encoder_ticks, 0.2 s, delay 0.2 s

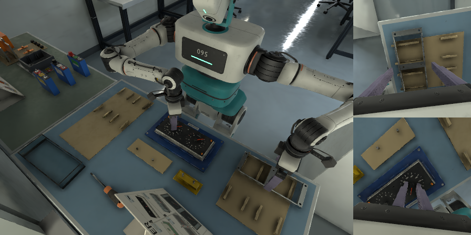R joints 84 15 -84 114 86 -96 142, 329 -5 58, 0 0 -100, -69 -72 0, 28. L joints 105 103 -102 128 -91 94 -63, 280 438 62, 0 0 -100, 100 3 0, 128. Torso joints 298. Base. Camera 755 340 748, -52 -40 -76, -61 79 1
3001,2218,1087,3345,3027,953,3665,28,3244,3222,883,3506,1010,3118,1334,128,298,0,0,2048

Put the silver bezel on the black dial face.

3115,2245,1132,3345,3159,929,3653,28,3211,3222,855,3506,978,3065,1334,116,293,0,0,2048
